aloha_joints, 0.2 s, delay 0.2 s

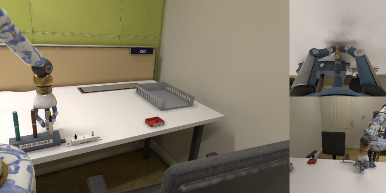R joints -30 55 -34 97 44 41 62, 553 49 38, 2 0 -100, 2 -100 0, 9, tips 0 -13 146, 11 7 145, -11 6 146. Torso joints 531. Base. Camera -268 -325 495, 94 -4 -34, -1 -100 9
[-0.528, 0.954, -0.596, 1.694, 0.766, 0.715, 1.091, 0.07, 0.000, -0.013, 0.146, 0.011, 0.007, 0.145, -0.011, 0.006, 0.146, 0.531, 0.000, 0.000, 0.000]

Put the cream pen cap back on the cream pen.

[-0.561, 0.911, -0.644, 1.716, 0.760, 0.754, 1.089, 0.00, 0.000, -0.003, 0.141, -0.002, -0.001, 0.138, 0.003, -0.001, 0.138, 0.531, 0.000, 0.000, 0.000]
